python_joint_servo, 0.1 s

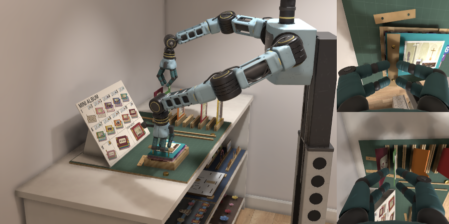R joints 100 51 -123 65 -76 65 27, 574 -426 1040, 10 -3 -99, -95 30 -10, 13, tips 19 -14 131, 19 14 131, -19 15 131, -19 -14 132. L joints 66 26 -91 58 -92 66 -76, 546 153 904, -5 -17 -98, -29 -94 18, 10, tips 19 13 109, 19 -13 109, -19 -13 109, -19 13 109. Torso joints 851. Base. Camera 410 1934 1669, 6 -95 -32, -100 -6 0
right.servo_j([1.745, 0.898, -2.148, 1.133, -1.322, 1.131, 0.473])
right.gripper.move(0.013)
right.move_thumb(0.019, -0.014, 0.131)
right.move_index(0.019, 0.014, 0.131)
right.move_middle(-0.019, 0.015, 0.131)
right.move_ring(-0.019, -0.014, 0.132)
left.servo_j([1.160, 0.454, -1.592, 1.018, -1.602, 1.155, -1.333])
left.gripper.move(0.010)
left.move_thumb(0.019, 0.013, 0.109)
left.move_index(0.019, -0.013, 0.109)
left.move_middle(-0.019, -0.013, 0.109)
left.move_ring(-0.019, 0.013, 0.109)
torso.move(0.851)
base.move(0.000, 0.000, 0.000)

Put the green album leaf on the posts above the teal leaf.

right.servo_j([1.745, 0.896, -2.148, 1.132, -1.322, 1.132, 0.472])
right.move_ring(-0.019, -0.014, 0.131)
left.servo_j([1.154, 0.444, -1.591, 0.994, -1.600, 1.150, -1.348])
left.gripper.move(0.000)
left.move_thumb(0.019, 0.011, 0.107)
left.move_index(0.019, -0.010, 0.107)
left.move_middle(-0.019, -0.008, 0.106)
left.move_ring(-0.019, 0.009, 0.106)
